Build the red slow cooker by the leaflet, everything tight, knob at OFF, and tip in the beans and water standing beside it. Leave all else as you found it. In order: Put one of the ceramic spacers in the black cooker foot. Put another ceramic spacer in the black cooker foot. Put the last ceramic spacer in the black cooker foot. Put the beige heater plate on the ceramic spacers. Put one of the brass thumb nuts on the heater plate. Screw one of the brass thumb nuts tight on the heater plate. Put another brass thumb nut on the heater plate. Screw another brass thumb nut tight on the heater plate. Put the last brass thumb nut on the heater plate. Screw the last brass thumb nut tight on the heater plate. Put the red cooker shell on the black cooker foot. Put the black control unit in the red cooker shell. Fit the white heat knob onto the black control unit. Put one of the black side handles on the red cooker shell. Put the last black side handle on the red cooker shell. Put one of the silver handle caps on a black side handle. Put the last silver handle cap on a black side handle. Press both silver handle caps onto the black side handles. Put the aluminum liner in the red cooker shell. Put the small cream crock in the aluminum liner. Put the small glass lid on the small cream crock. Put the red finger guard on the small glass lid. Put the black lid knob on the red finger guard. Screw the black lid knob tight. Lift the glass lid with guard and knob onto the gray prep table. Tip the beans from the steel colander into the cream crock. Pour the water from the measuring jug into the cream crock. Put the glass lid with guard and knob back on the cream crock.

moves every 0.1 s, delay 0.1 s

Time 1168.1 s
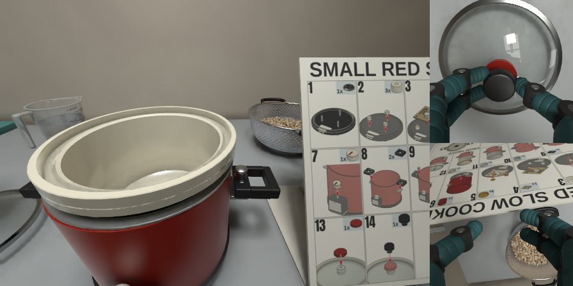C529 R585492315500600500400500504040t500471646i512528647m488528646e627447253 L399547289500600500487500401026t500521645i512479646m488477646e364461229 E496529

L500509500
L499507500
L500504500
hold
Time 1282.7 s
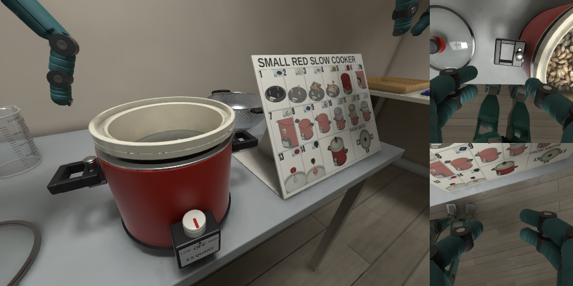C529 R574490326504600501596496527040t500471646i512528647m488528646e621443270 L445510292501600500589499545052t500535645i512466647m488466646e388441250 E488529

L456530480499491501500
L458533481500491500500
L459534482500491500500
L459533482500492500500
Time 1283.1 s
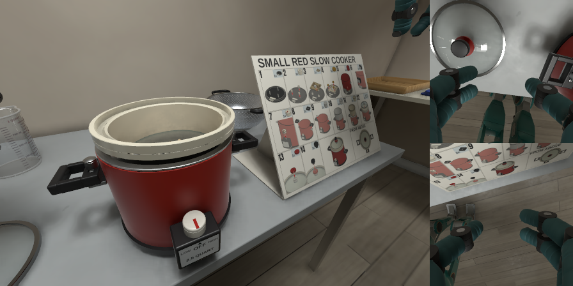C529 R574490326505600500596496527040t500471646i512528647m488528646e621443270 L423525283500600500582500558052t500535645i512466647m488466646e373447231 E488529

L463530484500493500500
L470527486500494500500e491504478
L481522492500496500500
L491517496500498500500
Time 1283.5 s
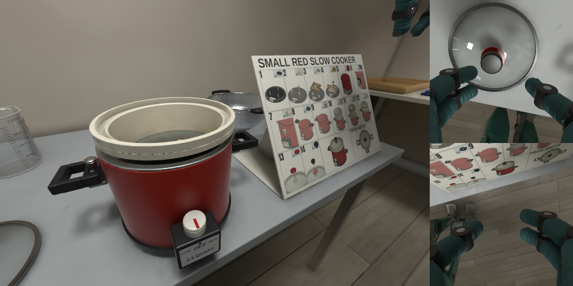C529 R574490326505600501596496527040t500471646i512528647m488528646e621443270 L411536277500600500577500564052t500535645i512466647m488466646e369450222 E488529

L497510499
hold
L500500500
hold
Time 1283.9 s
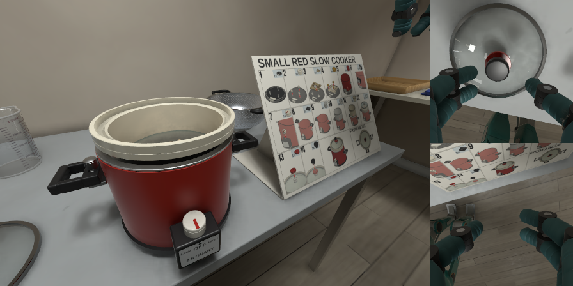C529 R574490326505600500596495527040t500471646i512528647m488528646e621443270 L410539276500600500576500565052t500535645i512466647m488466646e369451221 E488529

L500501499
L499508499
L498516498500499501500
L499520499
